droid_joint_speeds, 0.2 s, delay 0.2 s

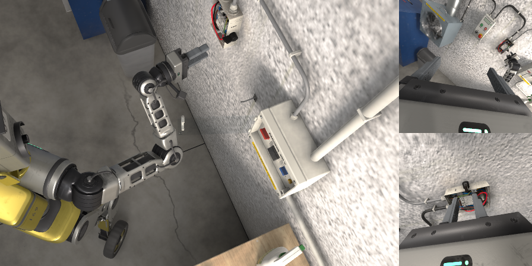R joints 59 32 -16 112 -13 -89 -59, 555 -386 1300, 82 -58 0, 0 0 -100, 31. L joints 60 77 26 132 -70 93 54, 272 275 1341, 85 -43 -30, -32 -88 35, 110. Torso joints 419. Camera -68 -556 2374, 33 8 -94, 37 -93 5

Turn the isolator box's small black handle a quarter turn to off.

[0.09, 0.02, 0.02, -0.46, 0.06, 0.40, 0.03, 0.72, 0.00, -0.02, 0.02, 0.00, 0.00, 0.02, 0.00, 0.00, 0.000]
